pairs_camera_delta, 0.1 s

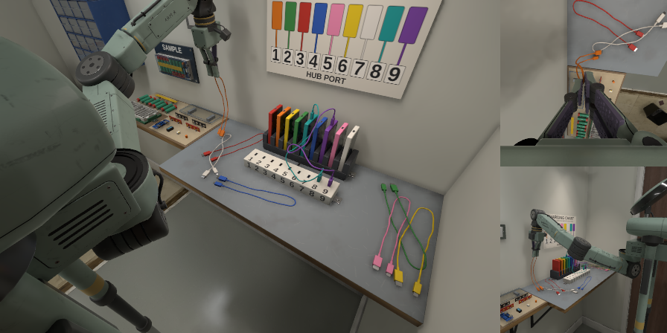R -127 -338 814, 7 66 74, -51 66 -55, 3. Base. Camera 534, -4 -75 -66

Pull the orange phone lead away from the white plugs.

position x=-29 y=+49 z=-11 rotation rx=-3.9 ry=-0.5 rz=+0.8 grip=+3
